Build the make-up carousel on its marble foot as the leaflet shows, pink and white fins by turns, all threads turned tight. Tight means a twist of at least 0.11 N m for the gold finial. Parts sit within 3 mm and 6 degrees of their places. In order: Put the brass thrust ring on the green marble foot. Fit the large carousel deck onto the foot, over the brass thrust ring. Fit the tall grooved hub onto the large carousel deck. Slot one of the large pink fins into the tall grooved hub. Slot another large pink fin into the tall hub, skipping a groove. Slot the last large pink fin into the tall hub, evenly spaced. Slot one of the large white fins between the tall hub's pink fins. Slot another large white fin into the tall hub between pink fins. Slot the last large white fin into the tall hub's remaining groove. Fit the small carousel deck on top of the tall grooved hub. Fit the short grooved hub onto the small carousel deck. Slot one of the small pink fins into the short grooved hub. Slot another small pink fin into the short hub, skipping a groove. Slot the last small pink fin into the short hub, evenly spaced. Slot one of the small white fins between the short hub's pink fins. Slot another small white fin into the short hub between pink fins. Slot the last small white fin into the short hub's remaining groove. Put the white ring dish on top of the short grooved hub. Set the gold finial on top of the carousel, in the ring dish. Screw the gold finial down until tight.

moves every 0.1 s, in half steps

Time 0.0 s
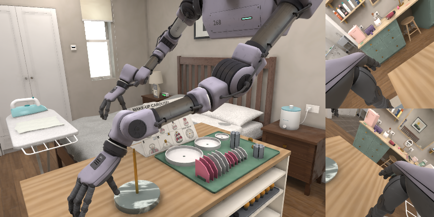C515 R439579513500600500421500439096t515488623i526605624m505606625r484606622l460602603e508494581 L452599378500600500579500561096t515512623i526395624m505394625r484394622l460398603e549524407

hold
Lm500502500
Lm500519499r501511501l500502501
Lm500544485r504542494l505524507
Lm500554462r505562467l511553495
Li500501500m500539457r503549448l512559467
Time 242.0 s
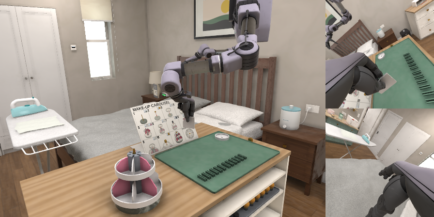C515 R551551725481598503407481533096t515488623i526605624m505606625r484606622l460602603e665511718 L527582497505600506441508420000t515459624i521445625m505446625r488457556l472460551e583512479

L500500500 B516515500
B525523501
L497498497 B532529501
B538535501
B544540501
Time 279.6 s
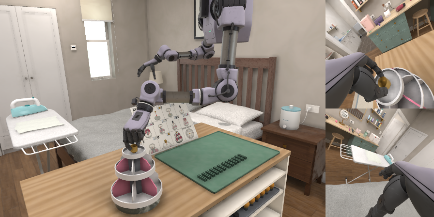C515 R470551652481598498402481507096t515488623i526605624m505606625r484606622l460602603e582511675 L469592448501600500563500577013t516473625i522436626m505455562r488457556l472460551e566547479

L498502501501614502500
L498500501501614502500
L498502501501614502500
L498502501503614501500
L499502503502614499500
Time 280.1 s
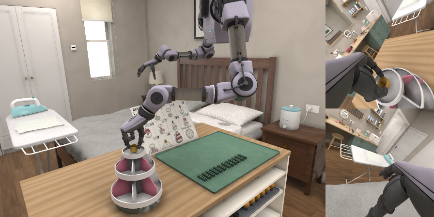C515 R470551652481598498402481507096t515488623i526605624m505606625r484606622l460602603e582511675 L468592448500600499599500486012t516473624i522436626m505455562r488457556l472460551e572538454

L499502503502612499500
L499500503504614498500
L501500502504614498500t500490498i499509497
L502500504502604499500
L502500504502588499500
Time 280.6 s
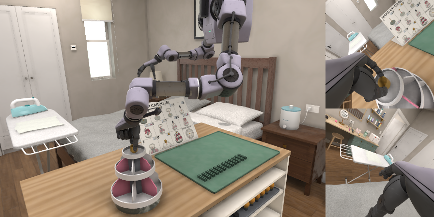C515 R470551652481598499402481507096t515488623i526605624m505606625r484606622l460602603e582511675 L468592448499600499544499410012t515472624i522435626m505455562r488457556l472460551e553532445

L501500502504554498500
L501500502
hold
hold
L500502500500506500500t501493498i499508498
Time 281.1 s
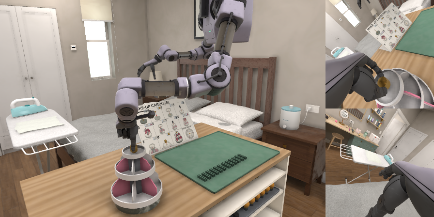C515 R470551652481598498402481507096t515488623i526605624m505606625r484606622l460602603e582511675 L468592449500600500522500402012t514472624i522435626m505455562r488457556l472460551e545531448

L501502502500512500500t501498500i500503500
L501500502500512500500t500501500i500499500
L500500500500504500500
L501502497499472498500i500499500
L501502497499438498500t500501500i500499500
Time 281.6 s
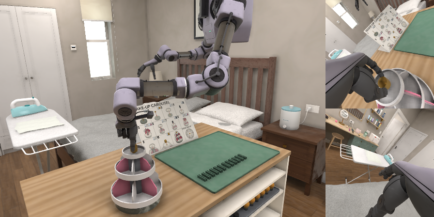C515 R469551652481598498402481507096t515488623i526605624m505606625r484606622l460602603e582511675 L467592449500600500523500403015t514474625i522434626m505455562r488457556l472460551e545531448

L503502497500410500500t500503500i500497500
L501500497500394500500t500505500i500495500m500501503r500501503l500501502
L502498499501392502500t500503500m500501506r500501505l501502505
L503498501499390503500i500498500m500500507r500501505l501503506
L503500501499388503500m500500506r500501505l500502505
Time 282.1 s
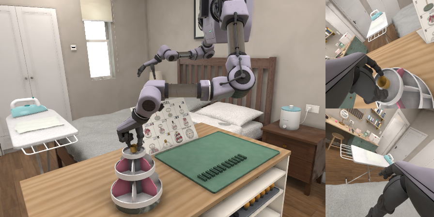C515 R470551652481598498402481507096t515488623i526605624m505606625r484606622l460602603e582511675 L468592448502600500590499456021t514478625i523428626m505456568r488458560l473462555e568535447

L501500502499388503500t501500500m500500505r500501505l500500504
L501498502499388503500m500500504r500501504
L503498501496388502500
L501498502496386502500l500500501
L499500503498390501500
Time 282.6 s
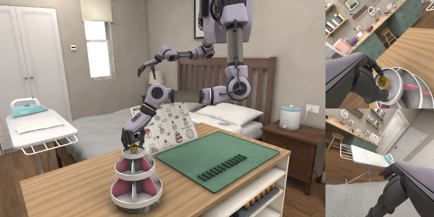C515 R470551652481598499402481507096t515488623i526605624m505606625r484606622l460602603e582511675 L469592448500600501585499552021t515478625i523428626m505456574r489460566l473462559e571545471

L501498502498388501500
L502498504497388499500
L500498504497388499500
L498498505497390499500
L499498503499390498500
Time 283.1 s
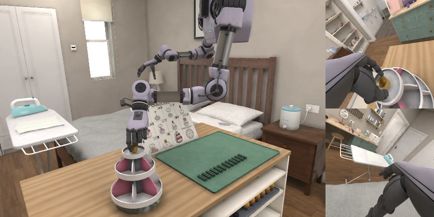C515 R470551652481598499402481507096t515488623i526605624m505606625r484606622l460602603e582511675 L469592448499600501503499600021t515478625i523428626m505456574r489460566l473462560e552546488

L499498503499388498500
L497498503498398496500
L497498503498414496500
L500498500499450498500
L500498500499480498500
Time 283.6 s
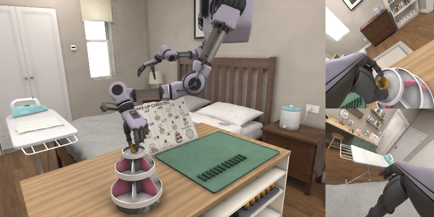C515 R469551652481598498402481507096t515488623i526605624m505606625r484606622l460602603e582511675 L469592449499600500431500573021t515478625i523428626m505456574r489460566l473462560e531539487

hold
hold
L500500500502498499500t500498500i500503500
L500500500500494500500t500494500i500506500
L500500500500492500500i500506500
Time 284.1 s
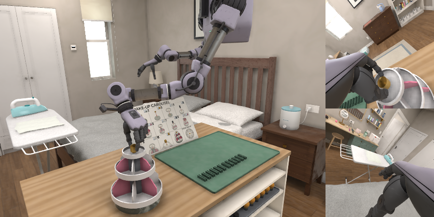C515 R470551652481598498402481507096t515488623i526605624m505606625r484606622l460602603e582511675 L469592449500600500428500570017t515476625i522431626m505456574r489460566l473462560e530538487

L500500500t500495500i500506500
Lt500498499i500503499
L500500500500508500500t500494498i499507498m500500499r500500499l500500498
L499500498501538502500t501491497i500508497m500500497r500500497
L501500497501572502500t501491498l500500497
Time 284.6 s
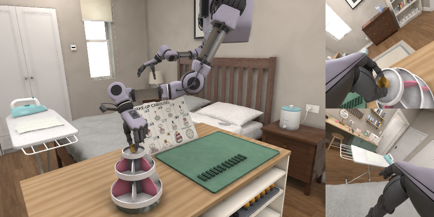C515 R470551652481598498402481507096t515488623i526605624m505606625r484606622l460602603e582511675 L469592449500600500435500576012t515473624i522435626m505456573r489460564l473462558e532539488

L501500497500600500500i499509497m500500497r500500497
L501500497498616501500i499508498m500500497r500500497l500500498
L500500496499620503500m500500497l500500498
L500500496501622502500m500500497r500500497l500500498
L498500496501622502500
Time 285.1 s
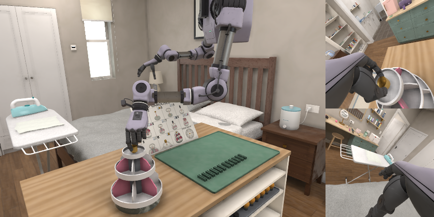C515 R470551652481598498402481507096t515488623i526605624m505606625r484606622l460602603e582511675 L469592448501600501518499598012t515473624i522435625m505456568r489460560l473462555e557547486

L498500496499622503500m500500497r500499497l500499498
L499500498499624503500
L497500499501624502500m500500497l500499498
L497500499503622501500m500499498r500499499l500499498
L497500499503620501500
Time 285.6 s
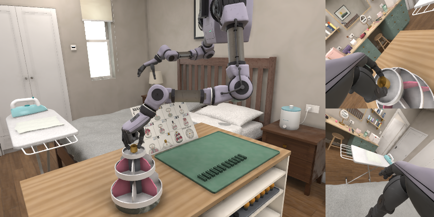C515 R470551652481598498402481507096t515488623i526605624m505606625r484606622l460602603e582511675 L469592448501600499598499518012t515472624i522435626m505456564r488458557l472461552e573542462

L498500501504622500500
L498500501504622500500
L498500501504622498500
L499498503504620498500
L499498503504610498500
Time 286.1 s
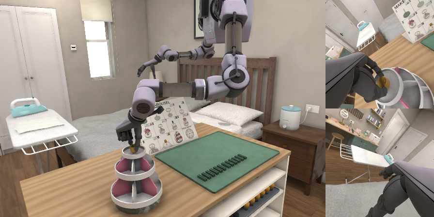C515 R470551652481598498402481507096t515488623i526605624m505606625r484606622l460602603e582511675 L468592448500600498561499421012t515472624i522435626m505455563r488458556l472460551e558532445

L499498503504592500500
L499498503504556498500
hold
L501498502501504497500
hold
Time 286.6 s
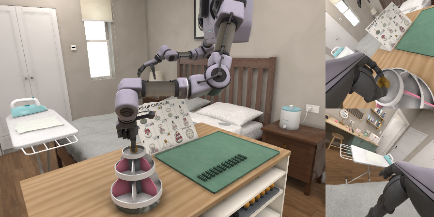C515 R470551652481598498402481507096t515488623i526605624m505606625r484606622l460602603e582511675 L468592449500600500522500402012t515472624i522435626m505455563r488458556l472460551e545531448

L500498500500502500500t501494499i500507498r500499500
L500498500500506500500t500498500i500502500r500499500
L500498500500510500500t501500500i500499500r500501500
L500498500500512500500t500500499r500501500
L500500500500506500500t500501500i500499500
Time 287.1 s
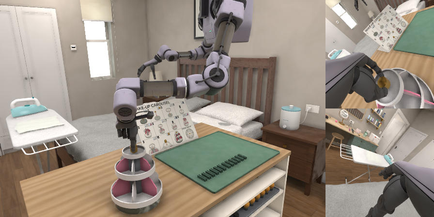C515 R470551652481598498402481507096t515488623i526605624m505606625r484606622l460602603e582511675 L468592449499600500516500401015t515474624i522434626m505455563r488458556l472460551e543531449

L500502500499472498500t500501500i500499500
L501502497499436498500t500503500i500497500
L505502496500410500500t500503500i500496500
L503500497501398502500m500501503r500501502l500501502
L502500499501392502500m500501506r500501505l500501504
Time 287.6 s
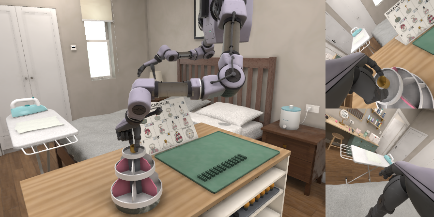C515 R470551652481598498402481507096t515488623i526605624m505606625r484606622l460602603e582511675 L468592448501600499559499419020t515477624i523430626m505455563r488458556l472460551e559532445

L503500501501388502500m500500506r500501505l500501505
L503500503501386502500m500500506r500501506l500501505
L503498501499388503500m500501505r500501505l500501504
L501498502497388503500
L503500501498388501500m500500502r500500502
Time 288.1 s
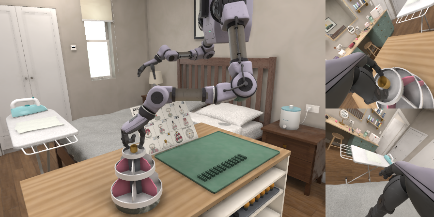C515 R470551652481598498402481507096t515488623i526605624m505606625r484606622l460602603e582511675 L469592448501600501599499515020t515478624i523429626m505457573r489460565l473462559e573541460

L502500504498388501500l500500501
L501500502498386501500
L502500504497386499500
L501500502497390499500
L499498503497388499500
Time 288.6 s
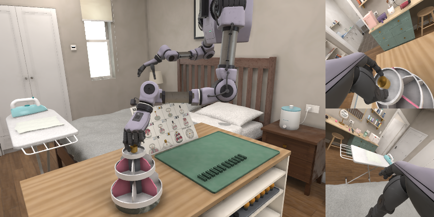C515 R470551652481598499402481507096t515488623i526605624m505606625r484606622l460602603e582511675 L469592448500600502541499591020t515478624i523429626m505456574r489460566l473462560e561547483

L500498504497388499500
L500498504498388496500
L500500504498390496500
L497498503499400498500
L499498503499416498500
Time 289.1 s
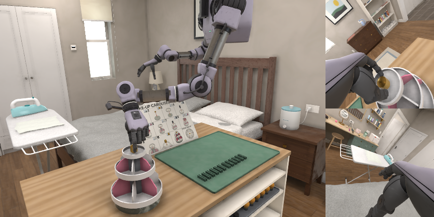C515 R470551652481598499402481507096t515488623i526605624m505606625r484606622l460602603e582511675 L469592449499600501448499586020t515478624i523429626m505456574r489460566l473462560e536542488

L500498500499448498500
hold
hold
hold
L500498500500496500500t500499500i500503500
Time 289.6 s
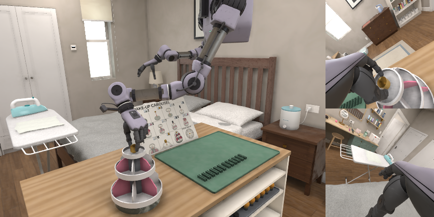C515 R470551652481598498402481507096t515488623i526605624m505606625r484606622l460602603e582511675 L469592449500600500430500572020t515478624i523429626m505456574r489460566l473462560e530539487

L500500500500492500500t500495500i500506500
L500500500500492500500i500506500
L500500500500494500500t500496500i500506500
Lt500500499i500502499
L500500500500508500500t500496499i499506498m500500499r500500499l500500499
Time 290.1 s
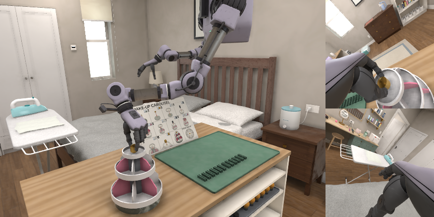C515 R470551652481598498402481507096t515488623i526605624m505606625r484606622l460602603e582511675 L469592449500600500427500568014t515475624i522435626m505456574r489460566l473462560e529538487

L500500500500540500500t500491498i499509497m500500497r500500497l500500497
L500500500500574500500t501491499
L502502499500600500500t501493499m500500497r500500497l500500497
L501502497500612500500m500500497r500500497l500500498
L501502497500622500500m500500497r500500497l500500498
